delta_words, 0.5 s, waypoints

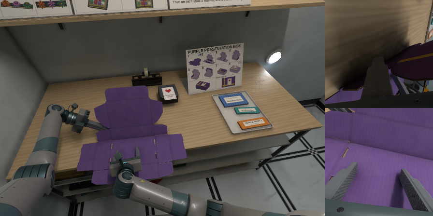R -181 757 358, -18 59 79, 98 0 22, 90. L -303 728 472, 82 57 2, 55 -79 26, 0. Base. Camera 1576, 0 76 65, 100 0 0

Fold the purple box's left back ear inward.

R right 3 down 16 near 3 tipnear 2 tipright 1 L left 50 down 8 away 2 tipaway 8 cw 2 tipleft 19 B500499500
